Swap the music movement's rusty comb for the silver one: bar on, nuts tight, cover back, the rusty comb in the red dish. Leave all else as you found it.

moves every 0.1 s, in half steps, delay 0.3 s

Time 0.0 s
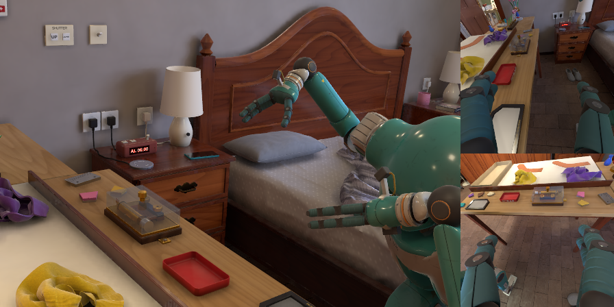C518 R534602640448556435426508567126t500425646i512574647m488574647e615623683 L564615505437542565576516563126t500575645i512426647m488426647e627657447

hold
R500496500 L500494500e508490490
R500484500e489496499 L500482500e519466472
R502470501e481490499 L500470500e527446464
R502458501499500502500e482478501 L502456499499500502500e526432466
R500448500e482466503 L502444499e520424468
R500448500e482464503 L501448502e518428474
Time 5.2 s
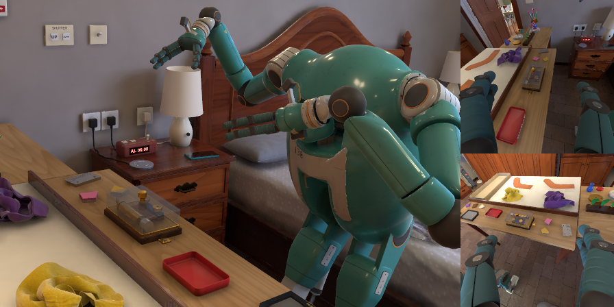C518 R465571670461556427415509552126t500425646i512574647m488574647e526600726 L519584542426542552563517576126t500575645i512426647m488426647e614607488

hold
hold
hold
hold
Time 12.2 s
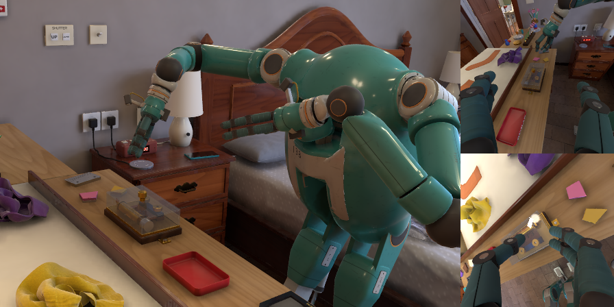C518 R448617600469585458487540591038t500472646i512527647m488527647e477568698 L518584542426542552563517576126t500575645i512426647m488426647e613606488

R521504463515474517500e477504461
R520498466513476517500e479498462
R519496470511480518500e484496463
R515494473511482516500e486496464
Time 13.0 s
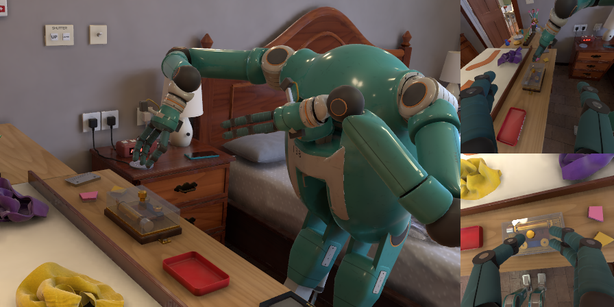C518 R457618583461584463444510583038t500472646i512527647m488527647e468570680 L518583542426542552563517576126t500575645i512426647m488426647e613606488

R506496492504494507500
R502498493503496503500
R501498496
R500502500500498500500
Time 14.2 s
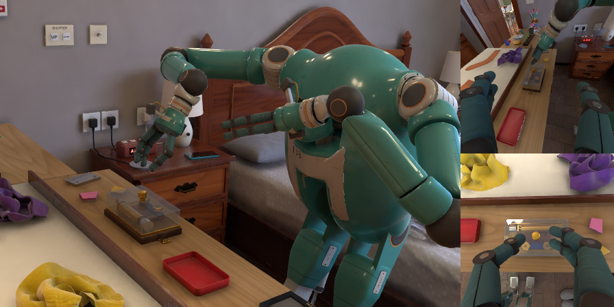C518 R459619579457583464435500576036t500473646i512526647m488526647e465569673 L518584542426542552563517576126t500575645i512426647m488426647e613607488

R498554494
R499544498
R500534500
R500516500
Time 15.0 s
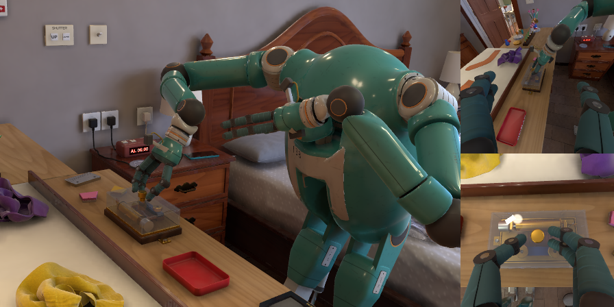C518 R458637576456582464436500577034t500474645i512525647m488525647e466581670 L518583542426542552563517576126t500575645i512426647m488426647e613606488

Rt500505500i500494500m500495500
Rt500504500i500494500m500495500
Rt500504500i500494500m500495500
Rt500505500i500494500m500495500
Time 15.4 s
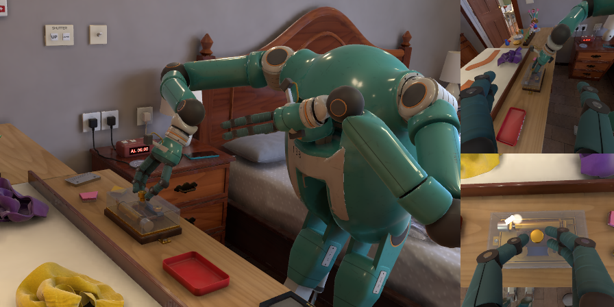C518 R458637577456582464436499577026t500478645i512520647m488523647e466581670 L518584542426542552563517576126t500575645i512426647m488426647e613607488

Rt500499500i500499499m500495500
Rt500499500i500499499m500495500
Rm500495500
Rm500495500
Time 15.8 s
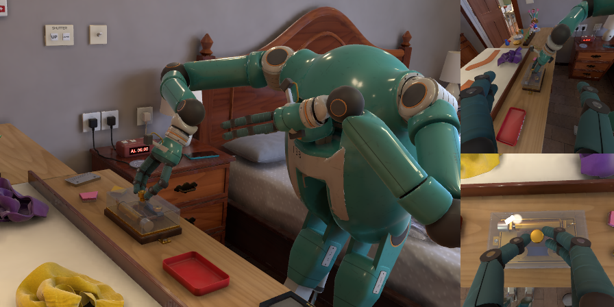C518 R458637577456582464436499577018t500482646i512515648m488520647e466581670 L518584542426542552563517576126t500575645i512426647m488426647e613607488

Rm500495500
Rm500495500
Rm500495500
Rm500495500
Rm500495500
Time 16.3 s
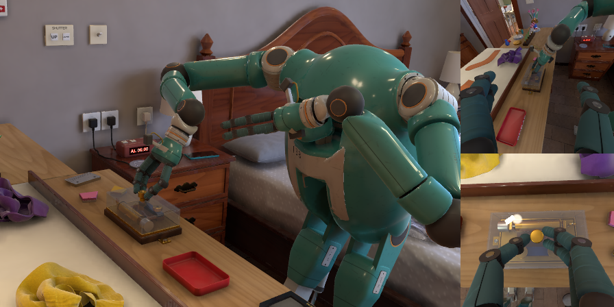C518 R458637577456582464436500577018t500480646i512516647m488516647e466581670 L518584542426542552563517576126t500575645i512426647m488426647e613607488

Rm500494500
Rt500505498i500496499m500497499
Rt500514495i500490496m500492496
Rt500521491i500485494m500486493
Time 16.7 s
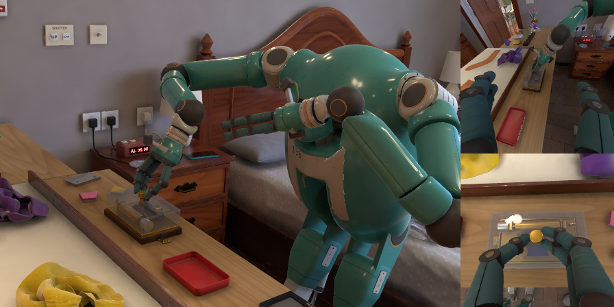C518 R458637577456582464436500577017t500480646i512515647m488512647e466581670 L518584542426542552563517576126t500575645i512426647m488426647e613607488

Rt500521490i500484493m500486493
Rt500520491
Ri500484493
Rm500487495
hold
R500496500 L502500493500498500500
R500484500 L505500480500494500500
R500466500t500517493i500486495m500489496e496474501 L513500455499486498500
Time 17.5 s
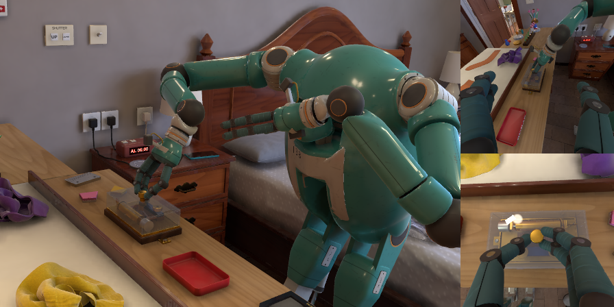C518 R458637576456582464436500577011t500483645i512514646m488510645e466581670 L518584542426542552563517576126t500575645i512426647m488426647e613607488

R502452499t500518492i500484494m500488495 L523500425499478498500
R489450491t500519491i500483493m500487494 L533500406500472500500
R465458472 L538502396500466500500
R439468450 L544500395500464500500
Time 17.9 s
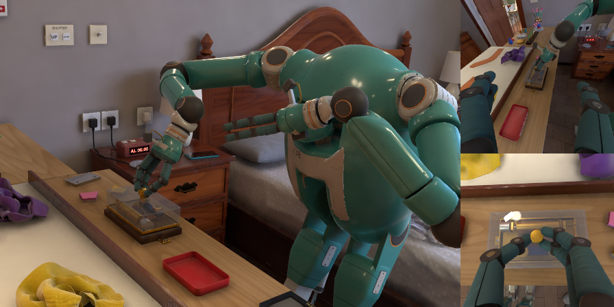C518 R458634576457583464436500577012t500483645i512514646m488510646e465578670 L519583537423543548559517579126t500575645i512426647m488426647e617606488

R421484437 L551500397500466500500e578504520
R408494430 L558500401500466500500e573508526
R405496426 L564502406500466500500
R405500426 L567502411500466500500
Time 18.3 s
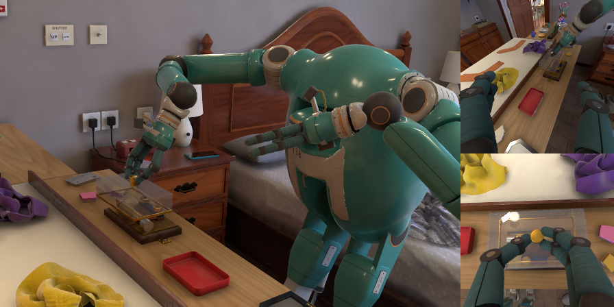C518 R450625570457583464436500577011t500483645i512514646m488510646e464574665 L528583515414543528538516591126t500575645i512426647m488426647e635604489

R408502428 L567500420500468500500
R416508434 L556500439498474501500
R427518443 L538500458499484502500
R445534459 L521500478501492502500
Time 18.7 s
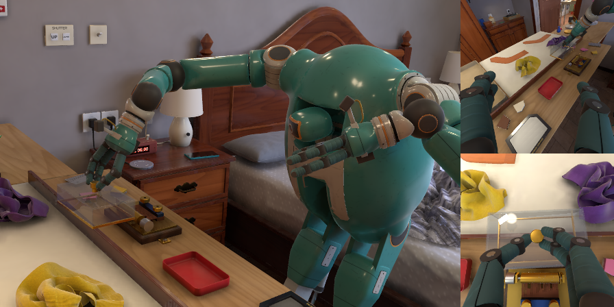C518 R430625554457583464436500577011t500483644i512514646m488510646e463576650 L542584493410543505514516598126t500575645i512426647m488426647e651606495

R468546475 L508502492500496500500
R484550488
R493544496
R498534499
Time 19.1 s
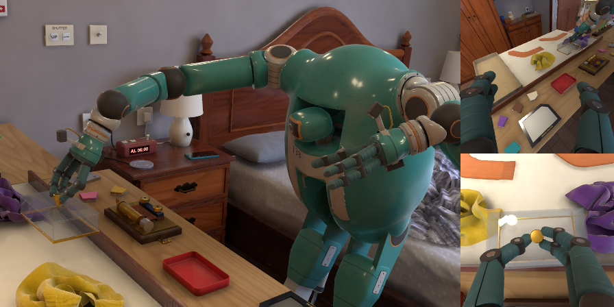C518 R414629541457583464436500577011t500483644i512514646m488510645e465578633 L551583483409542493500517599126t500575645i512426647m488426647e658607500

R499526498
R500518500
hold
hold
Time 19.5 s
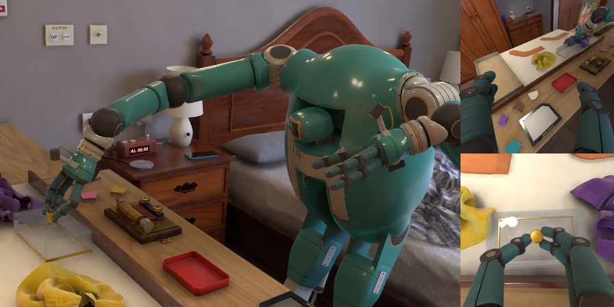C518 R412638540457583464436500577011t500483644i512514646m488510645e467582629 L551584483410542492499517599126t500575645i512426647m488426647e659607501

hold
Rt500510496i500491496m500494498
R500500500t500499500i500499500m500499500
Rt500498500i500501500m500501500
Rt500498500i500503500m500503500
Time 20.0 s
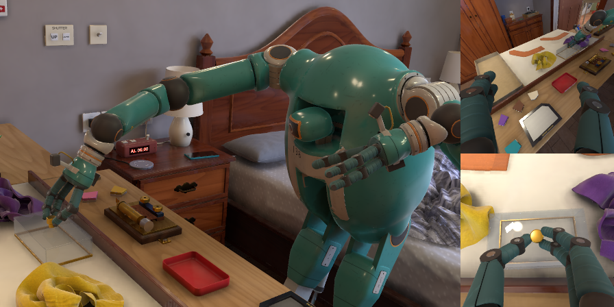C518 R411641539456583464436500577011t500483645i512514646m488510645e468584628 L551584483410542492499517599126t500575645i512426647m488426647e659607501

Rt500497500i500504500m500504500
Rt500493500i500510500m500513501
Rt500493500m500513501
Rt500496501
Rt500499500m500506500
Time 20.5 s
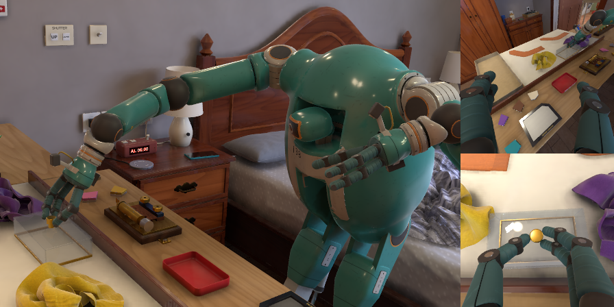C518 R411641539456582464436500577017t500480645i512517647m488512646e468584628 L551584483410542492499517599126t500575645i512426647m488426647e659607501

Rm500504500
R500494500
R500480500m500503501
R508470508494514491500m500501501
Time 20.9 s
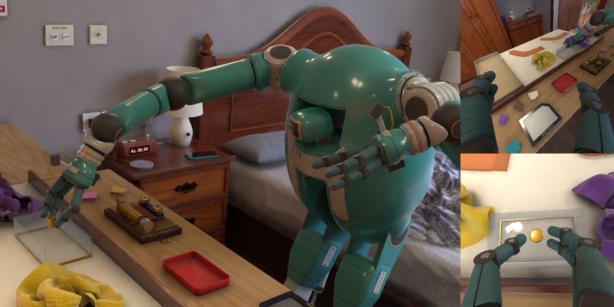C518 R411641539456582464436500577033t500474646i512525647m488524646e468584628 L551584483410542492499517599126t500575645i512426647m488426647e659607501

R523470525485540475500m500499500
R535480538478562465500
R543492544476576459500
R546498546476582457500
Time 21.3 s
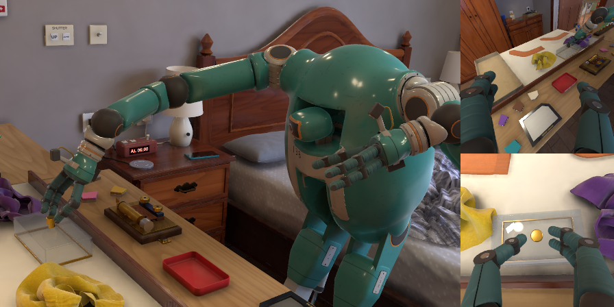C518 R412637540457583464439503579035t500474645i512525647m488527647e467582630 L551584483410542492499517599126t500575645i512426647m488426647e659607501

R546498546476586459500
R546500546479588460500
R546500546483588461500
R546500548486588462500
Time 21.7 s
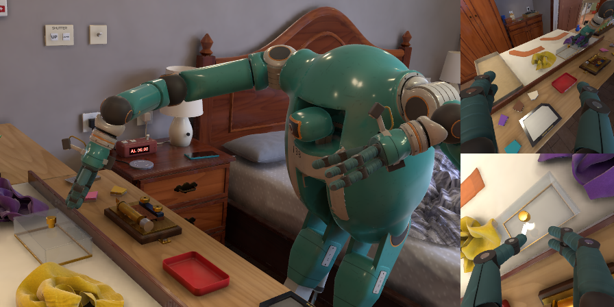C518 R421635550465589471493529595034t500474645i512525647m488526646e465583638 L551584483410542492499517599126t500575645i512426647m488426647e659607501

R546500546486590464500
R546500546489592468500
R546500548492592469500
R546500548494592471500
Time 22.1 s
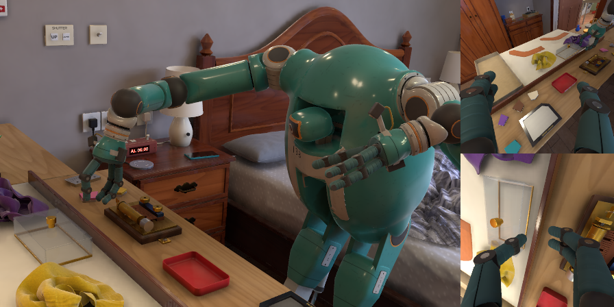C518 R432634560474594479562533572034t500474645i512525647m488525646e465587645 L551584483410542492499517599126t500575645i512426647m488426647e659607501

R546502546497594472500
R543502544500596475500
R545502544502596477500e504510522
R543506542503592481500e497488528
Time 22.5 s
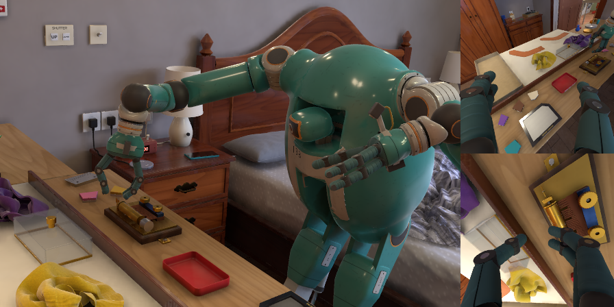C518 R442634571484598487598517511034t500474645i512525647m488525646e467591651 L551584483410542492499517599126t500575645i512426647m488426647e659607501

R538510540506588484500e495482528
R529512530505572486500e495484520
R517518516506550490500e497490511
R506514507503528495500
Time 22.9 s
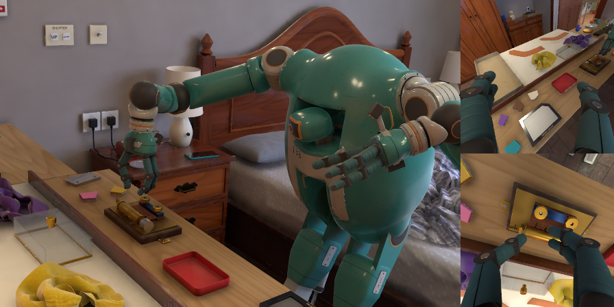C518 R452635581494600495582502443034t500474645i512525647m488525646e467592657 L551584483410542492499517599126t500575645i512426647m488426647e659607501

hold
hold
hold
hold
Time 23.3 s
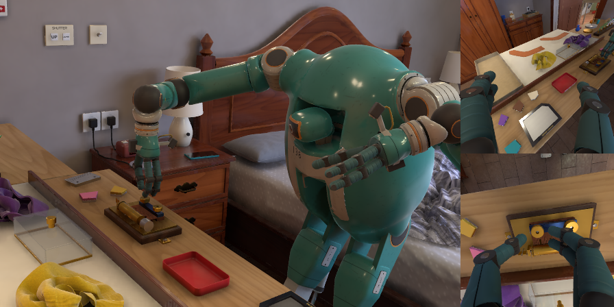C518 R456638586500600500553500415034t500474645i512525647m488525646e467590660 L551584483410542492499517599126t500575645i512426647m488426647e659607500

hold
R500502500500512500500i500499499m500499500
R500504500500524500500
R501510502499540498500i500499500
R501516502499552498500
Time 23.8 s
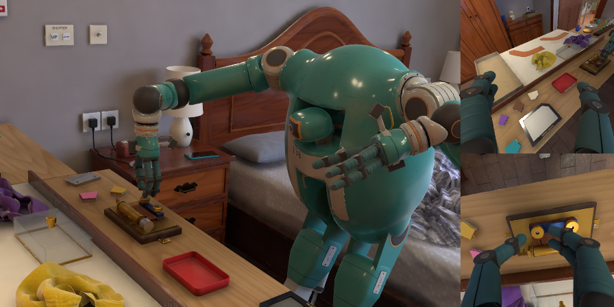C518 R456638586500600500552500415034t500474645i512525647m488525646e467590660 L551584483410542492499517599126t500575645i512426647m488426647e659607500

R500522500502538499500
R498524501500516500500t500503500i500496500m500496500
R500516500500504500500t500504500i500495500
Ri500495500m500495500
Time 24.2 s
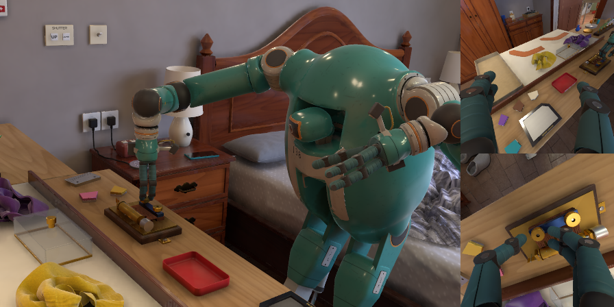C518 R457641586500600500523500403033t500474645i512524647m488525646e468593660 L551584483410542492499517599126t500575645i512426647m488426647e659607500

Rt500504500i500495500m500495500
Rt500504500i500495500m500496500
Rt500504500i500495500m500495500
Rt500504500i500495500m500495500
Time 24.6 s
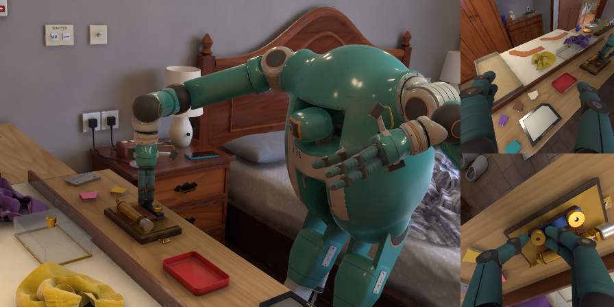C518 R457644586500600500520500402025t500478645i512520647m488521646e468594659 L551584483410542492499517599126t500575645i512426647m488426647e659607500

Rt500499500i500498500m500498500
Rt500510496i500492497m500492497
Rt500522490i500483492m500484493
Rt500530484i500477488m500477489
hold
Ri500477490m500477490
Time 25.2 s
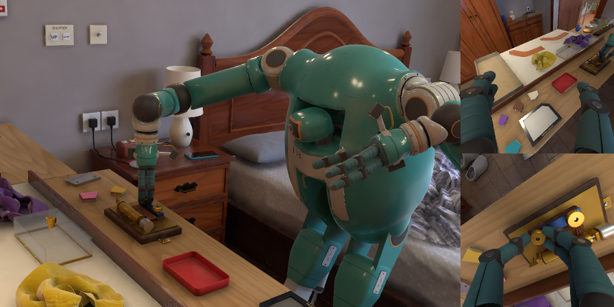C518 R457644586500600500520500402016t500482645i512515647m488516646e468594659 L551584483410542492499517599126t500575645i512426647m488426647e659607500

Rm500477489
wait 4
R498498499
hold
hold
R498496499501450502500
R498496499499400502500
R498498499498384501500
R497496497501382502500
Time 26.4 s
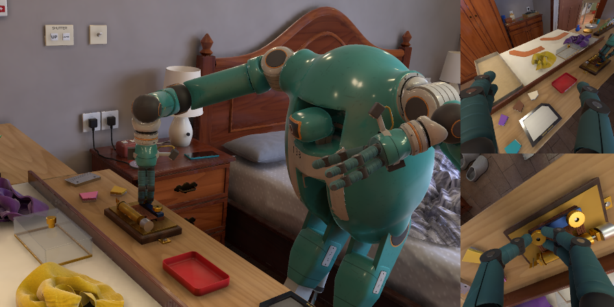C518 R457644586500600500520500402014t500484644i512514646m488515646e468595659 L551584483410542492499517599126t500575645i512426647m488426647e659607500

R499496496501382502500 L500500500
R499496496501382502500
R499498496499382502500
R501496496498382501500
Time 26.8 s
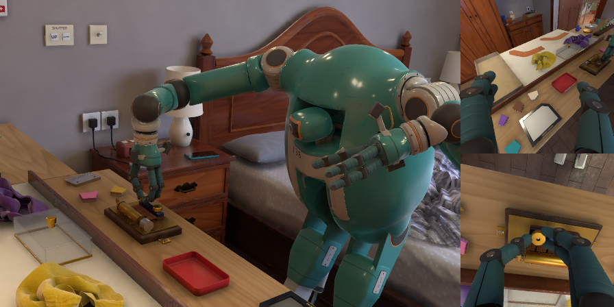C518 R456644586500600500585500447014t500484644i512514646m488515646e467590660 L551584483410542492499517599126t500575645i512426647m488426647e659607500

R501496496500382500500
R501498496501382502500
R503496497499382502500
R503496497498382501500
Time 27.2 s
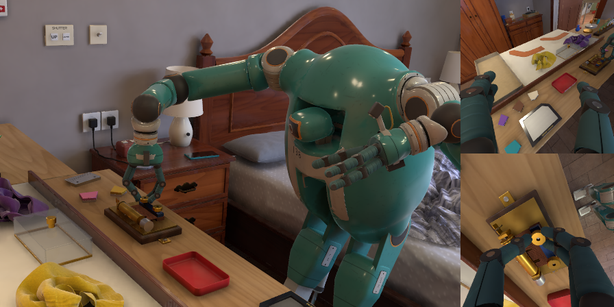C518 R456644586500600500594500533014t500484644i512514646m488515646e466587660 L551583483410542492499517599126t500575645i512426647m488426647e659607500

R503498497500382500500
R504498499501382502500
R504496499498382501500
R502496499500380500500
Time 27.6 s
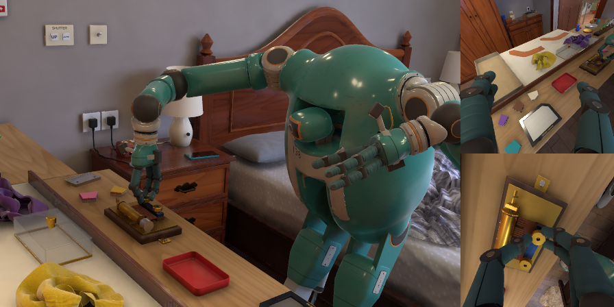C518 R456644586500600500534500594014t500484644i512514646m488515646e465584660 L551584483410542492499517599126t500575645i512426647m488426647e659607500

R502498499500382500500
R502498501498382501500
R502496501499382502500
R501498502501382502500
